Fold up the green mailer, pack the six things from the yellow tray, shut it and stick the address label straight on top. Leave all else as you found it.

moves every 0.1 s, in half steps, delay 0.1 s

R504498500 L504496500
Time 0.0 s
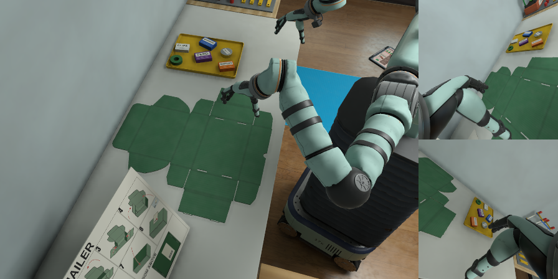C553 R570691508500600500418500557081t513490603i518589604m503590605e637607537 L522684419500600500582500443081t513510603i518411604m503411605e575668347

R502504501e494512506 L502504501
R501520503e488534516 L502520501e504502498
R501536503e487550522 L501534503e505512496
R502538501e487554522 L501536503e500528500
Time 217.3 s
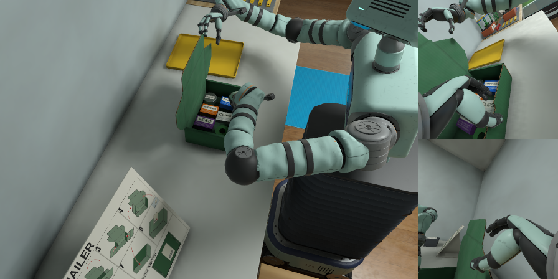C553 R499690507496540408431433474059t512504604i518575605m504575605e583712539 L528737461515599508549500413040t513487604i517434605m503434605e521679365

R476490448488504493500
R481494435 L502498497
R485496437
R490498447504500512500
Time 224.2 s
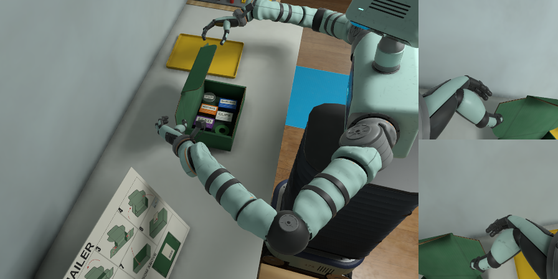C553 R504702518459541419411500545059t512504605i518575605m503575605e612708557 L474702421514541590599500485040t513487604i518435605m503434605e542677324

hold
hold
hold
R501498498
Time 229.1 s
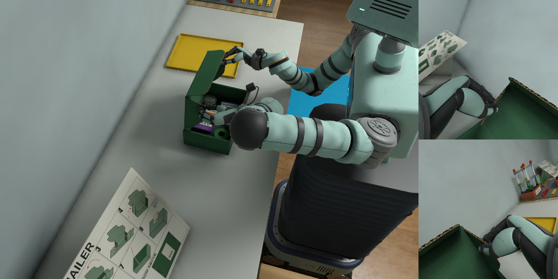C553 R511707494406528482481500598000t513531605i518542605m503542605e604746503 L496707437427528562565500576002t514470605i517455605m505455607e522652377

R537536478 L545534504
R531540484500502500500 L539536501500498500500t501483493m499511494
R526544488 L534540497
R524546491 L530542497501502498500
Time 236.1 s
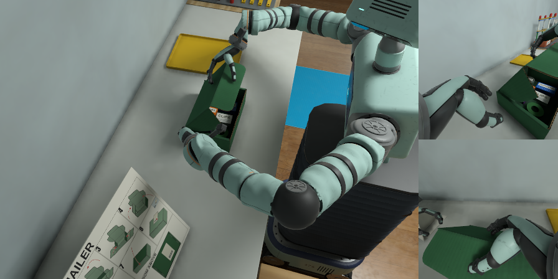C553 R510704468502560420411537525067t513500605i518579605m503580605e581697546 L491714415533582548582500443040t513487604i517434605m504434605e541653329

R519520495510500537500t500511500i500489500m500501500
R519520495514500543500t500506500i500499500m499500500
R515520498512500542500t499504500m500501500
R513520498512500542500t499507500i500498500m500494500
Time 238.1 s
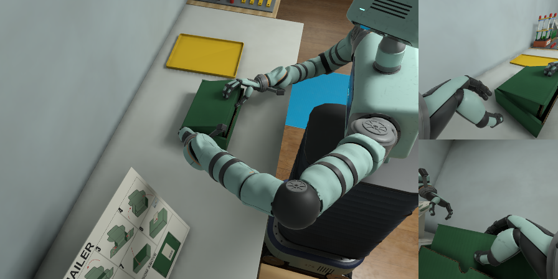C553 R520727465437547438429432520036t514516604i518562605m503567605e621740531 L491714415533582547582500443040t513487604i517434605m504434605e541653329

Ri500500499
Rt499501500m500496499
Ri500501500m500497499
R503494495497502489500t499501500i500500501m500499500
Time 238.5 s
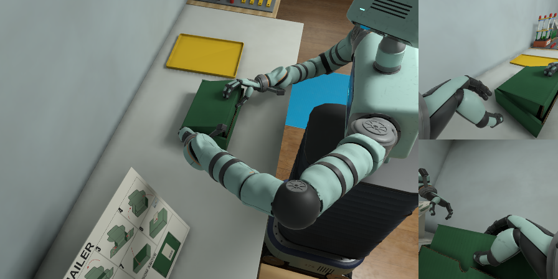C553 R520727465437547438429433520038t515514605i518562605m503567606e621740531 L491714415533582548582500443040t513487604i517434605m504434605e541653329

R506488490492502474500t499500500m500500501
R509492489490500463500t500499500i500501500m500501500
R513500494488498458500t501498500i500502500m500501500e462470531
R515506495489498456500t501497500i500503500m500501500e464470529
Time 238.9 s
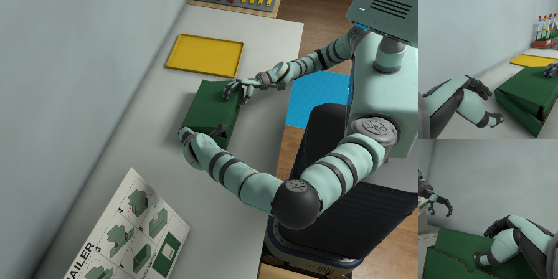C553 R522726463448556435417450525041t514514605i518563606m503571606e617737533 L491714415533582547582500443040t513487604i517434605m504434605e541653329

R515510495488500455500t500496500i500504500m500501500e464474520
R514510497489500461500t499491500i500511500m500505499
R511512497490500466500t499488500i500513500m500508499
R508512498493500473500t499490500m499507498
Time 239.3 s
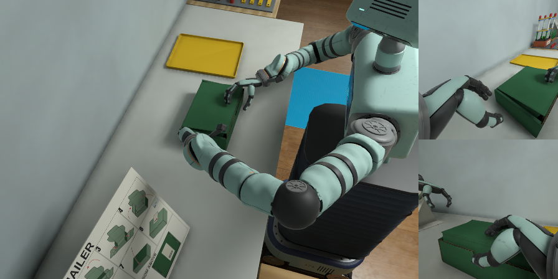C553 R525729462468563429405484528058t514506605i518573606m504579606e609732538 L491714415533582547582500443040t513487604i517434605m504434605e541653329

R504512500495500481500m499505499
R502512501497500489500t499498500
R502510501m498502500
R502506501m498501500
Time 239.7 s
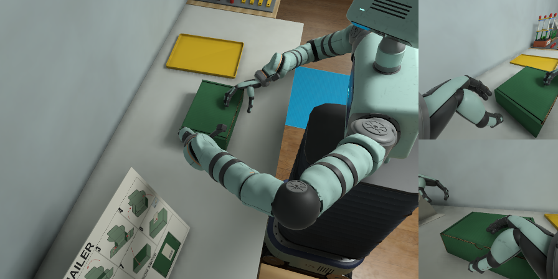C553 R526732462474564428404493528068t513500605i518578606m504583605e607731539 L491714414532582548582500443040t513487604i517434605m504434605e541653329

Rm498500500
R501482503
R499458506502500501500m498499500
R491444530509502505500m500497501
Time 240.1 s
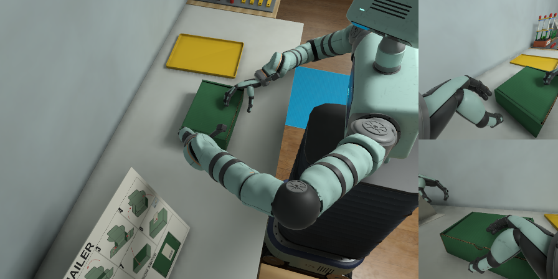C553 R525729463474565428404493528068t513500605i518578606m503583605e606729540 L491714415533582547582500443040t513487604i517434605m504434605e541653329

R478444564518504509500m501495501
R471450586526506511500
R468454595529506513500e498432553
R466458594529506513500e504434547
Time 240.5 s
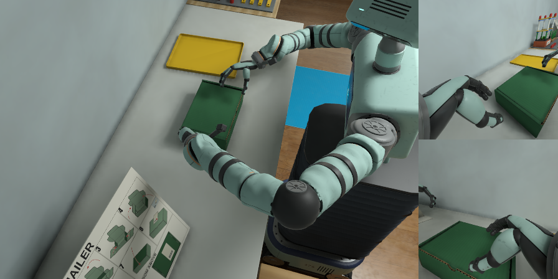C553 R519718480466574442406480529066t513500605i518578606m503579606e604716550 L491714415532582548582500443040t513487604i517434605m504434605e541653329

R469462589528508512500
R478468571523506509500
R483476551515504507500
R490486529510502503500
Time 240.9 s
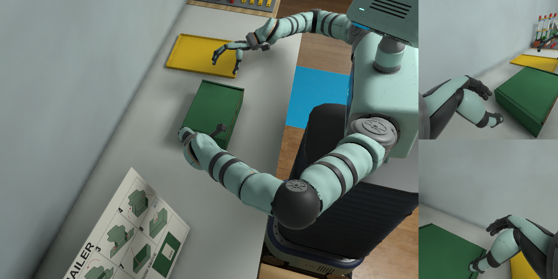C553 R513713495459580455409470528066t513500605i518578606m504578606e606708555 L491714415533582547582500443040t513487604i517434605m504434605e541653329

R498494511
hold
hold
hold
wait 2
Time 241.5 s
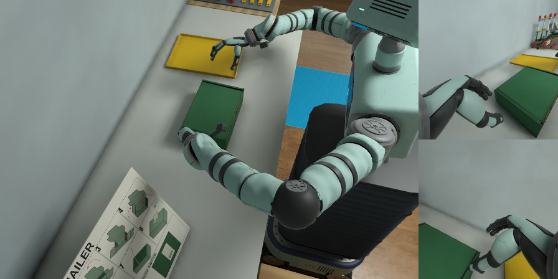C553 R512712498458581458409468528066t513500605i518578606m504578606e606706557 L491714415533582547582500443040t513487604i517434605m504434605e541653329

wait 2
Le497524493
R503496499 Le499542486
Re496504500 L503498499e499550486
Le500554488
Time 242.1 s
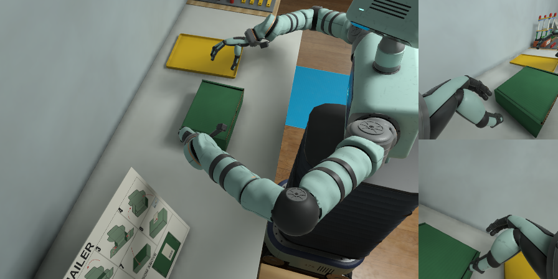C553 R512712498459581458409468528066t513500605i518578606m504578606e606706557 L491714415533582547582500443040t513487604i517434605m504434605e542660326

Le502550489
Le500556493
Le501562494
L502498501e498568499
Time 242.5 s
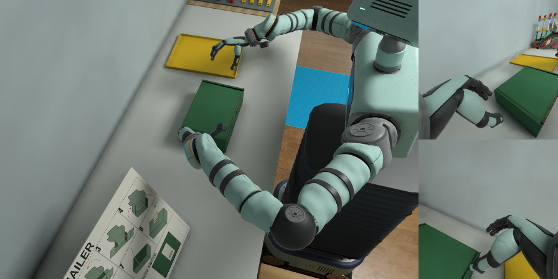C553 R512712498458580458409468528066t513500605i518578606m504578606e606706556 L491714415533582547582500443040t513487604i517434605m504434605e542668324

Le502572501
Le499578509
Le501582514
L503496502e500590523
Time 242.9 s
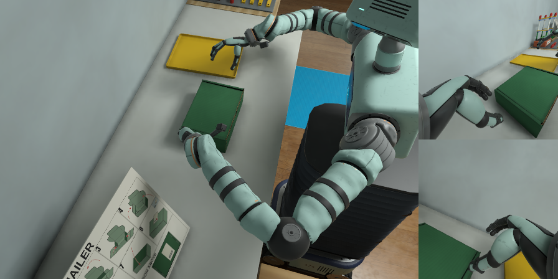C553 R512712498459581458409468528066t513500605i518578606m504578606e606706557 L491714415533582547582500443040t513487604i517434605m504434605e543688325

Le500592535
Le501594545
L502496501e501574545
Le498538527
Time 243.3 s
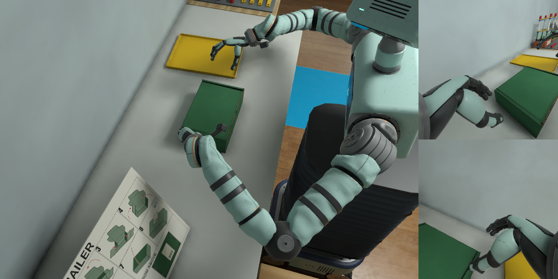C553 R512712498459581458409468528066t513500605i518578606m504578606e606706557 L491714415533582548583500444040t513487604i517434605m504434605e544703330

hold
hold
hold
L507496476498498503500t500502500i500498500m500498500
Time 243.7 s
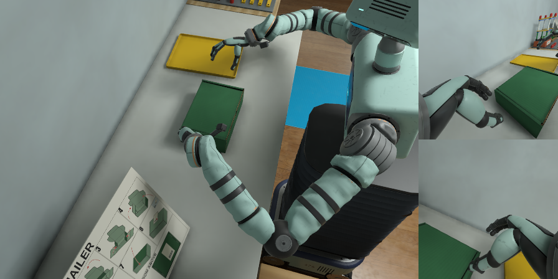C553 R512712498458581458409468528066t513500605i518578606m504578606e606706557 L491714415533582548583500444040t513487604i517434605m504434605e544708333

R503498499 L511494448496496507500t500508500i500493500m500492500
L515490420494494510500i500492500
L519490399493490512500e560486440
L520490386492490514500e570488439
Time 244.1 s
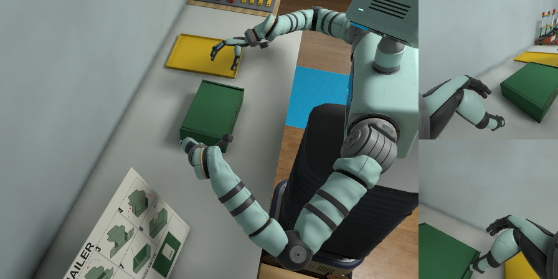C553 R512712498458580458409468528066t513500605i518578606m504578606e606706557 L493713401525585546585503447053t512493604i518428605m503428605e550706325

L520490381489490514500e575488442
L520490381489490514500e577492451
L522490382489490514500e575498461
L522490382489490514500e571504471
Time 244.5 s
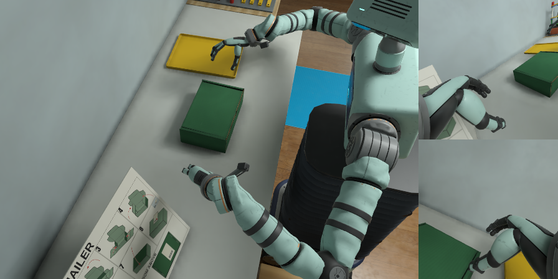C553 R512712498458580458409468528066t513500605i518578606m504578606e606706556 L496712375512590542588510454056t512495604i518426605m503426605e567704312

L520490381490490513500e566508479
L519492383490490513500e559512487
L520496386489490514500
L521498389490490513500
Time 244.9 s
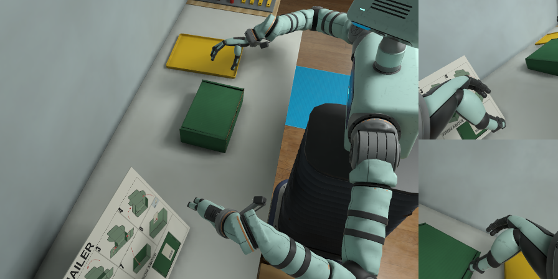C553 R512712497458580458409468528066t513500605i518578606m504578606e606706556 L500710349498593536590517460056t512495604i518426605m503426605e583706308

L520500390490490513500
L518504394490490513500
L518504396490490513500e525522508
L518504396492490514500
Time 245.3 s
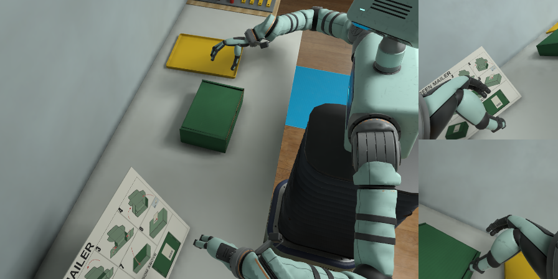C553 R512712497458580458409468528066t513500605i518578606m504578606e606706556 L504711325486595529591524466056t512495604i517426605m503426605e593710307

L518508396493490512500
L519508399491490511500
L519506399490490513500
L517506398490490513500e494510506
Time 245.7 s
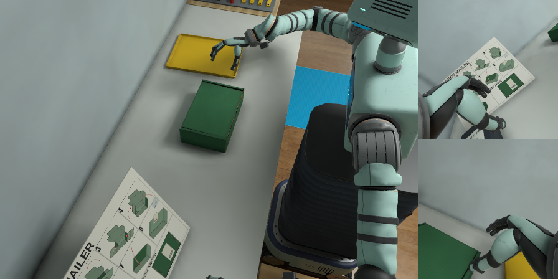C553 R512712497458581458409468528066t513500605i518578606m504578606e606706556 L507713302475594522591531471056t512495604i517426605m503426605e597713309

L517508398490490513500
L517508403492490514500
L517506410493490512500
L515504429493492508500
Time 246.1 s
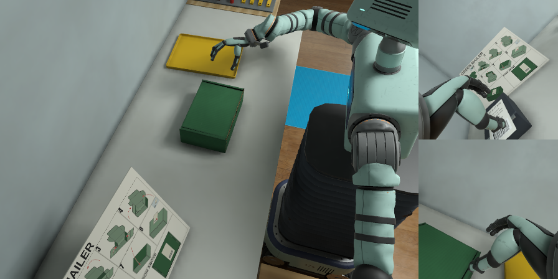C553 R512712497458581458409468528066t513500605i518578606m504578606e606706556 L511715277464592514589539476056t512495604i517426605m504426605e595713309

L510502452494494506500
L506500475
hold
hold
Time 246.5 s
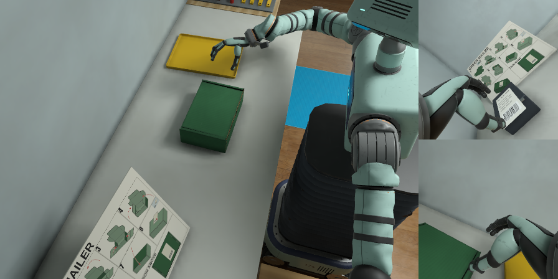C553 R512712497458581458409468528066t513500605i518578606m504578606e606706556 L512716270461591511588541477056t512495604i517426605m503426605e593711308

hold
L509508496502500513500t500496500i500504500m500503500
L517520492506500525500t500494500i500506500m500505500
L521534492508500533500i500506500
L522544495510500541500t500495500i500506500m500505500
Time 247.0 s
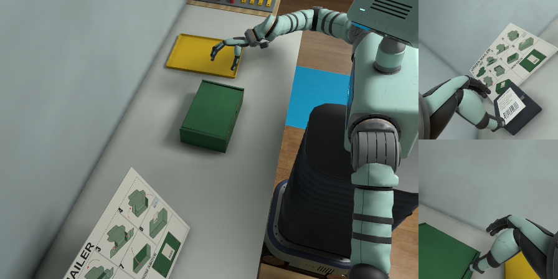C553 R512712498458581458409468528066t513500605i518578606m504578606e606706556 L513718270453587513584549478051t513492604i517429605m504429605e594715310

L515548498511502544500t500496500i500505500m500505500
L507550500512502542500t500496500i500505500m500505500
L496546502512500538500t500496500i500505500m500505500
L485536505509498531500t500496500m500505500
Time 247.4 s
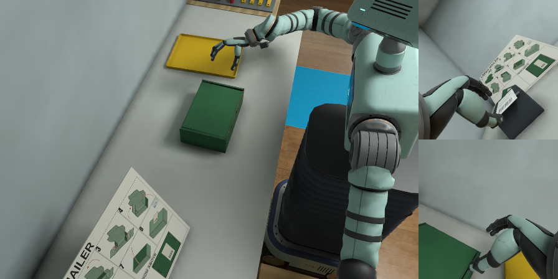C553 R512712497458581458409468528066t513500605i518578606m504578606e606706556 L515729269428567520564575482039t513487604i517436605m504435605e591726318

L477524507505500522500t500496500i500504500m500505500
L473512509502500515500t500496500i500504500m500505500
L472504511502500508500t500496500i500504500m500505500
L473498509t500496500i500504500m500505500
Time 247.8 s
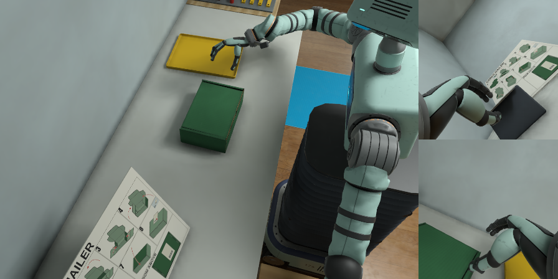C553 R512712497458581458409468528066t513500605i518578606m504578606e606706556 L510735270417551522549586486030t513483604i517440605m504440605e584727321

L481494507t500496500i500504500m500505500
L491496504t500496500i500504500m500505500
L496496502t500495500i500504500m500505500
Lt500495500i500504500m500505500
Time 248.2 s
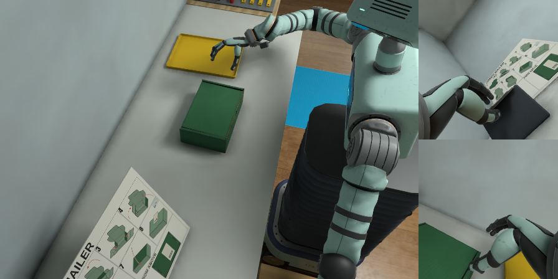C553 R512712497458581458409468528066t513500605i518578606m504578606e606706556 L505735271416550523548587487019t513478605i517446605m504447605e581726321

Lt500495500i500504500m500505500
Lt500495500i500504500m500505500
Lt500495500i500504500m500505500
Lt500495500i500504500m500505500
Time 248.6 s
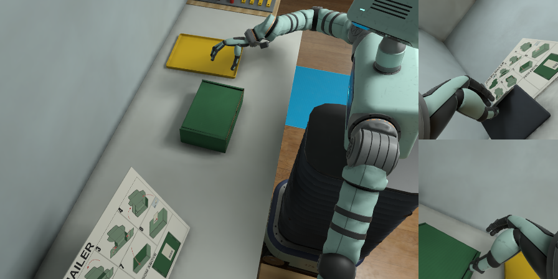C553 R512712497458581458409468528066t513500605i518578606m504578606e606706556 L505735272416550523548587487008t513472605i517450605m504453605e581726321

Lt500495500i500504500m500505500
Lt500495500i500504500m500501500
Lt500494499i500505500
Lt500496498i500502499m500503498
